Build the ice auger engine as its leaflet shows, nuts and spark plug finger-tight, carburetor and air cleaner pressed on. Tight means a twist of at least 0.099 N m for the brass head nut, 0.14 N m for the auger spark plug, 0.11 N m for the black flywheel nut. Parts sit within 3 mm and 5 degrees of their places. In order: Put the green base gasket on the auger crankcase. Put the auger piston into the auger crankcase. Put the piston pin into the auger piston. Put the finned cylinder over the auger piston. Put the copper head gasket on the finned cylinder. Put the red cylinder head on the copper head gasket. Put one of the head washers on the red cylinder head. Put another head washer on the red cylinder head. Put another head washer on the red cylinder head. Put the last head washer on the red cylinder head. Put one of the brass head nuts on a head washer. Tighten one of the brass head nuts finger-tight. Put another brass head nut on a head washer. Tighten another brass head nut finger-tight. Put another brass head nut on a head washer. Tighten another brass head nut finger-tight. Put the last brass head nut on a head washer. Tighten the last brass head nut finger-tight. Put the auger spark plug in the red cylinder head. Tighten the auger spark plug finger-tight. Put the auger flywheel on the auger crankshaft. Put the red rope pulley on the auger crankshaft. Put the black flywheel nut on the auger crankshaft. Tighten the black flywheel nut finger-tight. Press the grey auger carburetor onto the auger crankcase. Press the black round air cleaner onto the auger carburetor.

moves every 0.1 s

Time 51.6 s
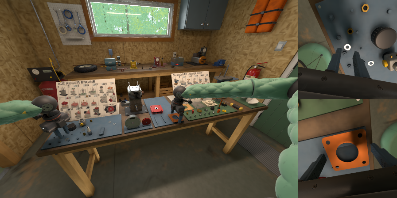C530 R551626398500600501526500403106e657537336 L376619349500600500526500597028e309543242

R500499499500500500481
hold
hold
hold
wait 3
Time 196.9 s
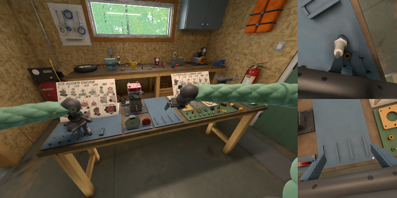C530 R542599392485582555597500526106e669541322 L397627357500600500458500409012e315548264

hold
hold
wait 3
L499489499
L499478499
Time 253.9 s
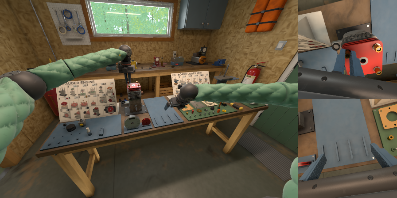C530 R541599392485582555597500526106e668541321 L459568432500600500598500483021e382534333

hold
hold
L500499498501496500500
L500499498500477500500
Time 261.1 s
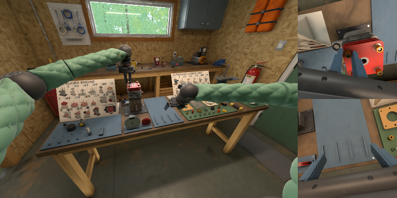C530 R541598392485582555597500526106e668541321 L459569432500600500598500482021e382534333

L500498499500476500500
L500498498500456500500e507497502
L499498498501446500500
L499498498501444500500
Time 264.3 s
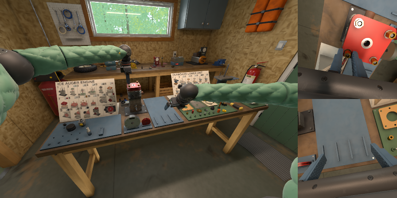C530 R541598392485582555597500526106e668541321 L459568432500600500535500406015e383516329

hold
L500498499500504500500
L500498499500524500500
L500498499500544500500
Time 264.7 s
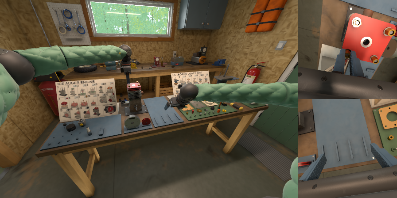C530 R541598392485582555597500526106e668541321 L459568432500600500529500404012e384516329

L500498499500554500500
L500499499501556500500
L500498498500558499500
L500498498500557499500
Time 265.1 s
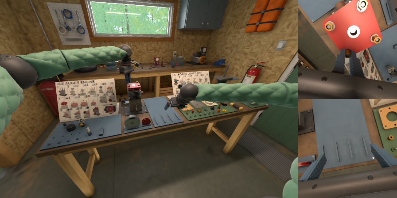C530 R541598392485582555597500526106e668541321 L459568432500600500444500417012e383521330

L500498498500558499500e506511506
L500498498500556499500
L500498498500556500500
L500498498500557500500
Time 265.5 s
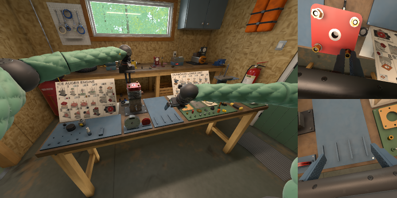C530 R541598392485582555597500526106e668541321 L459568432500600500401500487012e382524330

L500498498500556499500
L499499498500557499500
L499499498500556499500
L499499498500557499500
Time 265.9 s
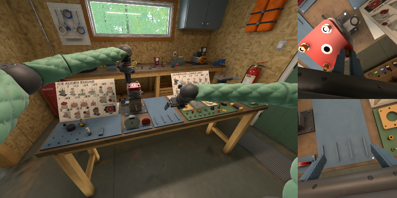C530 R541598392485582555597500526106e668541321 L459569432500600500424500565012e382527331

L499499498500557499500
L499499498500557500500
L499499498500557500500
L499498498500555500500e507508505
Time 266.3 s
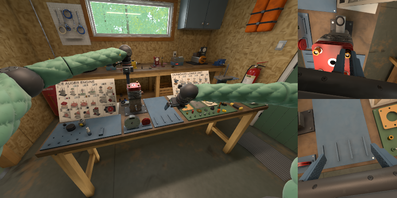C530 R541598392485582555597500526106e668541321 L460569431499600500498500600012e382530332

L499498499500556500500
L498499499500556500500
L498499499500557500500
L498499499500556500500
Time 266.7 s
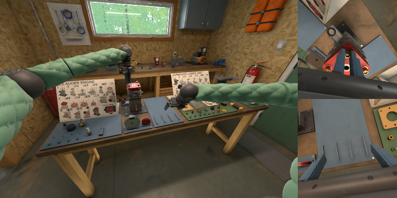C530 R541599392485582555597500526106e668541321 L459569432499600500572500569012e382533332

L499499499500557500500
L499499499500555500500
L499499499500545500500
L499498499500533500500
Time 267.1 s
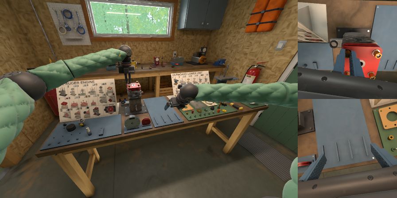C530 R541599392485582555597500526106e668541321 L460569431500600500600500498012e382535333

L499498499500517500500
L499498499500506500500
hold
hold
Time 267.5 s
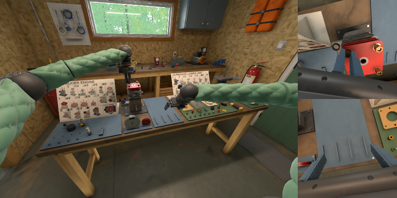C530 R541599392485582555597500526106e668541321 L459569431500600500598500482012e382535333

L499498499500499500510
L499498499500499500509
hold
hold
L500499499500496500500
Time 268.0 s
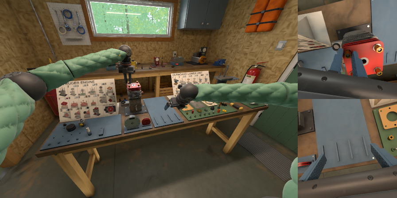C530 R541599392485582555597500526106e668541321 L459569432500600500599500483021e382535333

L500499499500477500500e508498503
L500498498500456500500
L499497498500445500500
L499498498500443500500
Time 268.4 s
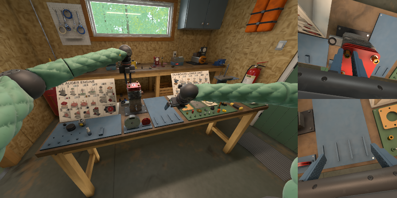C530 R541598392485582555597500526106e668541321 L460568432500600500593500537021e382532332

L499499499500444500500
L499499499500443500500
L499498498500443500500
L499498498501443500500
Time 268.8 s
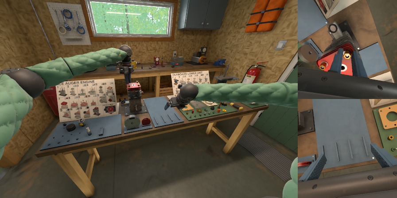C530 R541598392485582555597500526106e668541321 L459569431500600499536501593021e382531332

L500498499501443500500
L500498499500443500500
L499499498500444500500e508495503
L499499498500443500500
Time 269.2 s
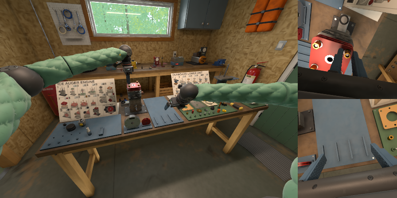C530 R541598392485582555597500526106e668541321 L460569432500600499455500589021e382529332

L499497498500443500500
L500498499500444500500
L500499499500444500500
L499499499500444500500
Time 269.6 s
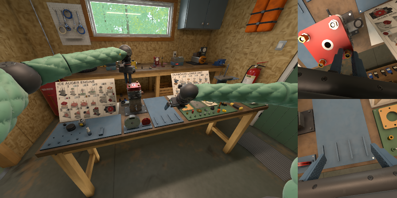C530 R541598392485582555597500526106e668541321 L460569432500600499403500526021e382526331

L499498498501443500500
L499498498501443500500
L499497498500444500500
L499498499500444500500
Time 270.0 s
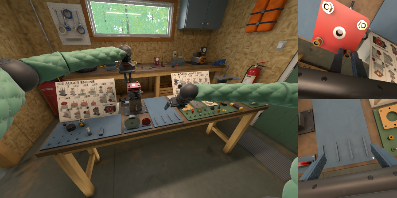C530 R541598392485582555597500526106e668541321 L459568432500600500416500446021e382523330

L500499499500443500500e510493503
L500499498500444500500
L499497498500444500500
L499498498500446500500
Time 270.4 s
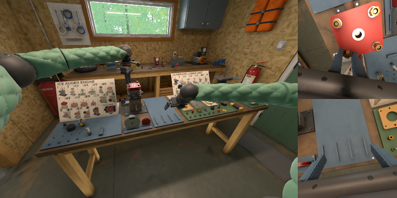C530 R541598392485582555597500526106e668541321 L459569432500600500485500401021e383518329

L499498499500456500500
L499498499500468500500
L499499499500482500500
L499499498500493499500
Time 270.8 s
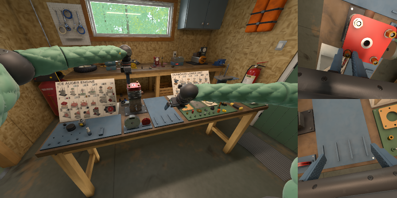C530 R541598392485582555597500526106e668541321 L459569432500600500534500406021e384516329

hold
L499498499500500500485
hold
hold
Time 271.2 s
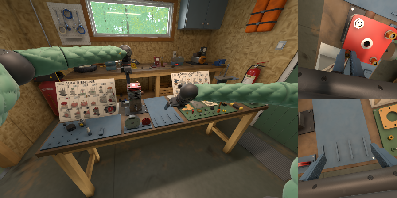C530 R541598392485582555597500526106e668541321 L460569432500600500535500406012e384516329

hold
L499499499500504500500
L499499499500524500500
L499499499500545500500
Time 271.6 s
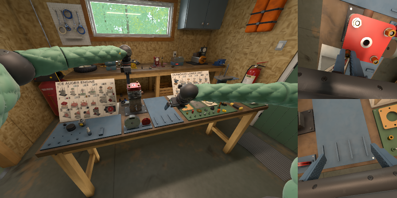C530 R541598392485582555597500526106e668541321 L459569432500600500522500402012e384517329

L499499499500555500500
L499499499500557500500
L499499499500557499500
L500499498500557499500
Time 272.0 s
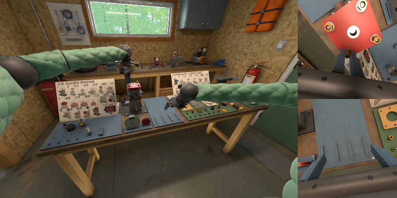C530 R541598392485582555597500526106e668541321 L459569432500600500443500418012e383521330

L499499498501556499500
L500499498501557499500e506509506
L499499498500557500500
L499499498500556500500
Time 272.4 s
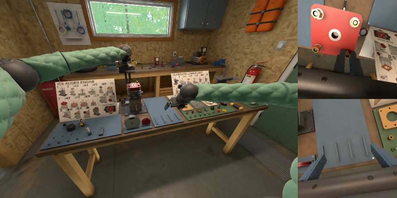C530 R541598392485582555597500526106e668541321 L459569432500600500401500486012e382524331

L499499498500558500500
L499499498500557499500
L499499498500556499500
L499499498500556500500
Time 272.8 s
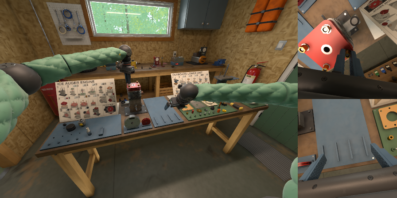C530 R541598392485582555597500526106e668541321 L459569431500600500424500565012e382527331

L499499498500556500500
L499499498500557500500
L499499498500557500500
L499499498500556500500
